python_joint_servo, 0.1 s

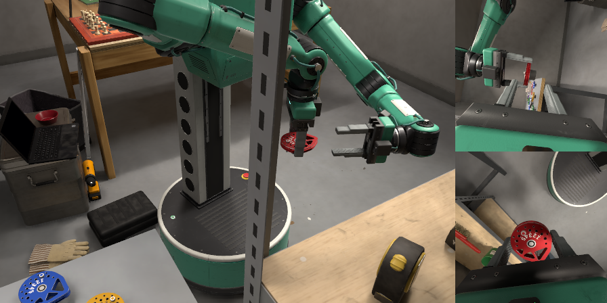R joints -55 141 53 122 106 -66 21, 478 -175 127, 1 -1 -100, -77 64 -1, 75. L joints 50 13 -52 74 -46 84 -170, 535 -80 114, -60 -80 0, 1 0 -100, 54. Torso joints 550. Camera 980 -821 666, -62 53 -58, 65 76 0
right.servo_j([-0.963, 2.464, 0.926, 2.128, 1.855, -1.148, 0.361])
right.gripper.move(0.075)
left.servo_j([0.878, 0.232, -0.909, 1.292, -0.809, 1.469, -2.975])
left.gripper.move(0.054)
torso.move(0.550)

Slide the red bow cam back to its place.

right.servo_j([-0.919, 2.359, 0.858, 2.153, 1.836, -1.161, 0.414])
right.gripper.move(0.065)
left.servo_j([0.883, 0.238, -0.903, 1.278, -0.803, 1.487, -2.981])
